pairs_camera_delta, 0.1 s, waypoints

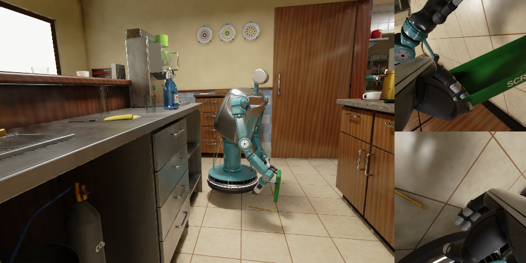R 477 456 1835, 9 24 97, -61 78 -14, 36, tips 15 22 124, 21 72 125, 4 73 125. L 654 328 1868, 84 49 -23, 45 -39 81, 0, tips 16 -40 124, 21 -53 125, 5 -53 124. Base. Camera 1026, -4 -98 -18

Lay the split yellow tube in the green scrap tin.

R: position x=+1 y=+0 z=+0 rotation rx=-0.4 ry=-0.2 rz=-0.2 grip=-1 thumb thumb_x=+0 thumb_y=+0 thumb_z=+0 | L: position x=+0 y=-1 z=+0 rotation rx=-0.1 ry=-0.3 rz=-0.1 thumb thumb_x=+0 thumb_y=-14 thumb_z=-5 index index_x=+0 index_y=+7 index_z=-2 middle middle_x=+0 middle_y=+8 middle_z=-4 | base forward=+23 left=+62 turn_left=-7.4
